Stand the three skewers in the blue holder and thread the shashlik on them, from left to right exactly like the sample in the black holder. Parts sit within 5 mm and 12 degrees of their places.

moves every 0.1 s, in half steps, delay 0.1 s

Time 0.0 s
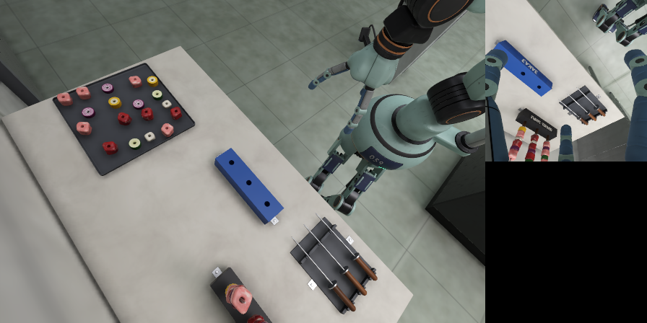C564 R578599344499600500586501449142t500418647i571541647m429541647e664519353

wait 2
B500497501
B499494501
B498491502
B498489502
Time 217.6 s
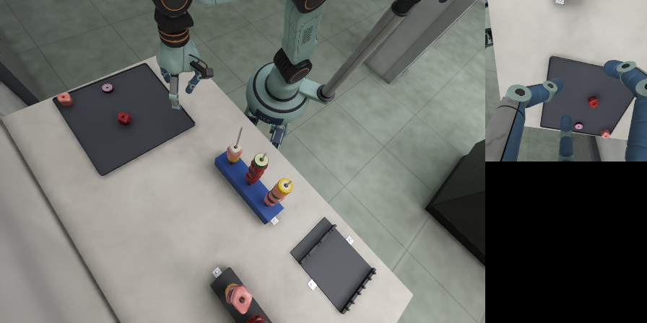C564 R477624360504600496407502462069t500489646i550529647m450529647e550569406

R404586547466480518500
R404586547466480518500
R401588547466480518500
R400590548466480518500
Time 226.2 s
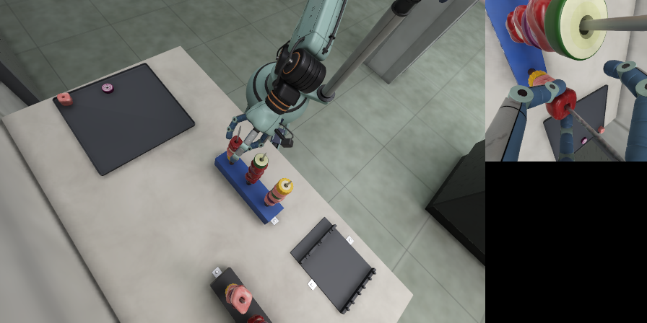C564 R521637326457582463411455504063t500490646i550529647m456526647e574561429

Rt500500501m494503500
Rm497501500
Rm500499500
hold
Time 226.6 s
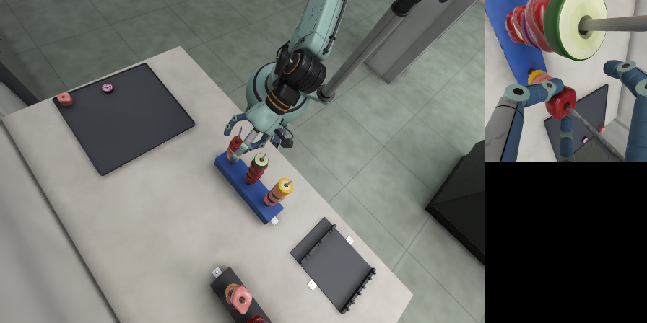C564 R521637326456582463411455505071t500488646i550529647m447531647e574561429

hold
R521494517
R543488536
R565480558
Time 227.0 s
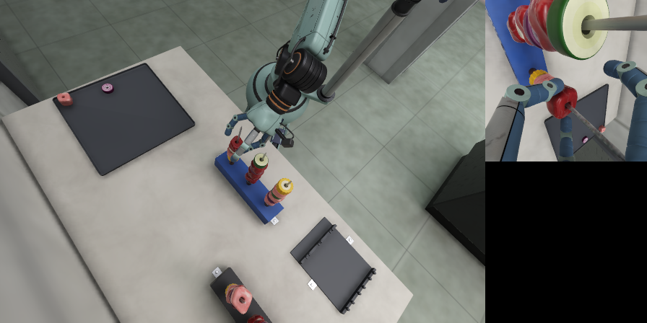C564 R523637327456582463411455505071t500488646i550529647m448530647e574560431

R568476570503500498500
R517482575512508485500
R451494571520514472500
R405504552524516464500
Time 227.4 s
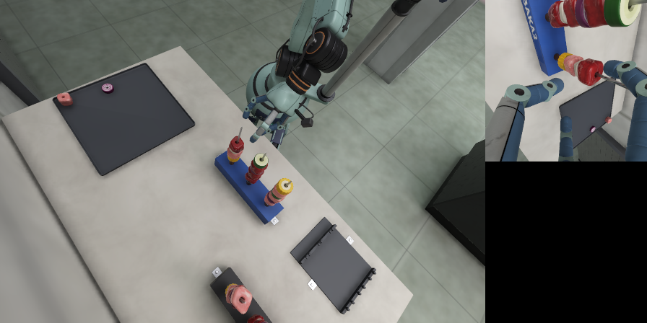C564 R533632342459585467409458506071t500488646i550529647m448530647e576561446

R381510538523516463500
R372514532521518467500
R370516536520518472500
R372522540517518482500
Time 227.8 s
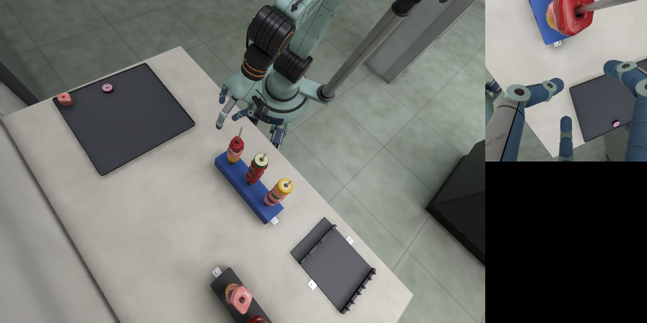C564 R510635352479597486403481512071t500488646i550529647m448530647e579561427

R376526542514518488500
R380530547509518496500
R382534550505518504500
R386538552501518512500
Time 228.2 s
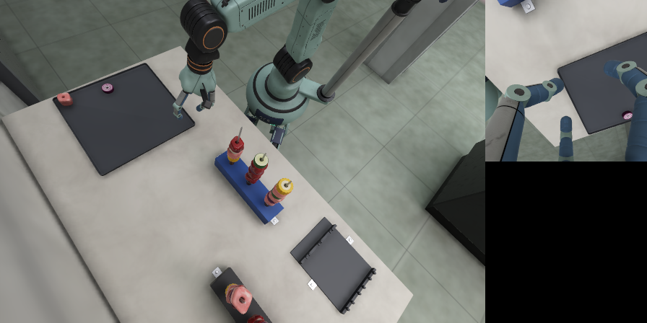C564 R483640361490599497403491523071t500488646i550529647m448530647e562565411

R390540554498518518500
R391542556497518524500
R392544558494520528500
R392546558496520529500
